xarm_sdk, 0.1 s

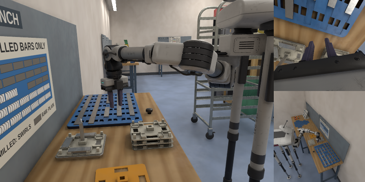R 702 120 111, 0 -2 -100, -70 -71 2, 32. Base. Camera 462 926 377, 17 -95 -24, -99 -17 -3
arm.set_servo_cartesian([701.6, 120.1, 111.1, 179.0, -0.8, -44.4])
arm.set_gripper_position(249)
base.move(0.0, 0.0, 0.0)

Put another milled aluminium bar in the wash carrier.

arm.set_servo_cartesian([689.2, 69.7, 94.7, 179.1, -0.5, -54.3])
